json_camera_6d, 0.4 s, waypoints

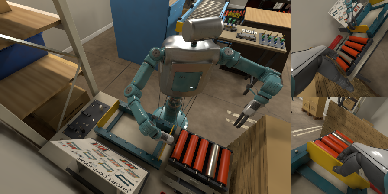R 136 276 870, 13 50 86, 91 29 -31, 15, tips 16 31 124, 21 61 125, 4 61 125. L 556 128 815, -1 65 76, 70 -54 48, 96, tips 15 12 123, 21 -106 124, 4 -106 125. Base. Camera 941, 1 -65 -76
{"right": {"position": [0.136, 0.276, 0.870], "rotation": [0.402, -0.817, 0.415, 0.906, 0.289, -0.309], "gripper": 0.015, "thumb": [0.016, 0.031, 0.124], "index": [0.021, 0.061, 0.125], "middle": [0.004, 0.061, 0.125]}, "left": {"position": [0.556, 0.128, 0.815], "rotation": [-0.718, -0.533, 0.447, 0.696, -0.537, 0.477], "gripper": 0.096, "thumb": [0.015, 0.012, 0.123], "index": [0.021, -0.106, 0.124], "middle": [0.004, -0.106, 0.125]}, "base": [0.000, 0.000, 0.000]}

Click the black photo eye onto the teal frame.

{"right": {"position": [0.137, 0.267, 0.859], "rotation": [0.402, -0.817, 0.415, 0.906, 0.289, -0.309], "gripper": 0.022, "thumb": [0.015, 0.028, 0.124], "index": [0.021, 0.065, 0.125], "middle": [0.004, 0.066, 0.125]}, "left": {"position": [0.557, 0.128, 0.815], "rotation": [-0.718, -0.533, 0.447, 0.696, -0.537, 0.478], "gripper": 0.096, "thumb": [0.015, 0.012, 0.123], "index": [0.021, -0.106, 0.124], "middle": [0.004, -0.106, 0.125]}, "base": [0.000, 0.000, 0.000]}
